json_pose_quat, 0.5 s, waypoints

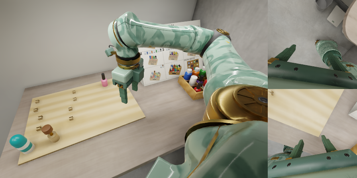R 371 -310 972, -1 -1 -100, 15 -99 1, 62. L 363 317 997, 0 1 -100, -18 -98 -1, 110. Base. Head -52 42. Camera 159 -66 1285, 46 -58 -67, -78 -62 0
{"right": {"position": [0.371, -0.310, 0.972], "rotation": [0.005, 0.997, 0.076, -0.005], "gripper": 0.062}, "left": {"position": [0.363, 0.317, 0.997], "rotation": [0.005, -0.996, 0.090, -0.001], "gripper": 0.110}, "base": [0.000, 0.000, 0.000], "head": [-0.899, 0.733]}

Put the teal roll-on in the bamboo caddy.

{"right": {"position": [0.472, -0.136, 0.971], "rotation": [0.002, 0.997, 0.077, -0.003]}, "left": {"position": [0.362, 0.317, 0.997], "rotation": [0.004, -0.996, 0.090, -0.001]}}
